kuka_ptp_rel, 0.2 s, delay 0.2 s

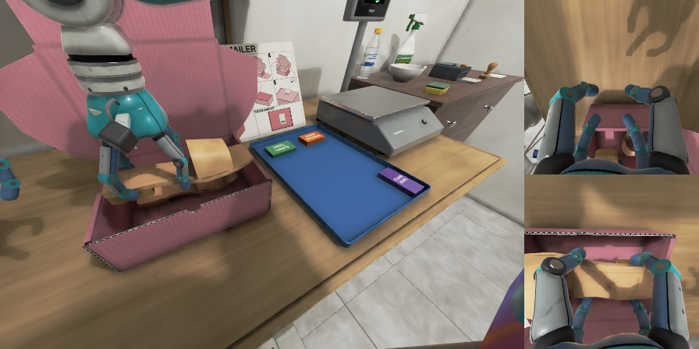R joints 80 20 -81 87 82 -77 38, 416 11 136, -1 6 -100, 71 70 4, 87, tips 0 -54 124, 42 0 123, 0 46 123, -51 0 123. L joints 98 52 -114 106 99 -54 -71, 435 214 145, -1 0 -100, 73 68 -1, 52, tips 0 33 123, 33 0 123, 0 -33 123, -33 0 123. Torso joints 480. Base. Head -29 41. Camera 151 -40 321, 66 -36 -66, -48 -88 0

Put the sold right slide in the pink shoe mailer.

R: PTP_REL {A1 0.05, A2 -0.24, A3 -0.02, A4 -0.14, A5 -0.02, A6 -0.04, A7 0.12}
R: GRIP(71.9)
L: PTP_REL {A1 -0.05, A2 0.10, A3 -0.02, A4 0.01, A5 -0.01, A6 0.05, A7 -0.11}
